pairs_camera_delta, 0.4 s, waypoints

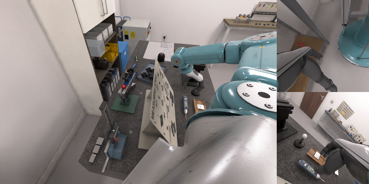R 303 -22 711, 1 71 71, 97 16 -17, 42, tips 15 18 124, 21 75 125, 4 75 125. L -197 873 390, 35 85 40, 66 8 -75, 96, tips 15 12 123, 21 -106 124, 4 -106 125. Base. Head -48 45. Camera 1476, 0 -71 -71

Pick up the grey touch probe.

R: position x=-4 y=+70 z=+39 rotation rx=-0.1 ry=-0.5 rz=+0.4 thumb thumb_x=+0 thumb_y=+0 thumb_z=+0 index index_x=+0 index_y=-1 index_z=+0 middle middle_x=+0 middle_y=+0 middle_z=+0 | L: position x=+0 y=+0 z=+0 | base forward=+0 left=+0 turn_left=+0.0 | head pan=-0.1 tilt=+0.1
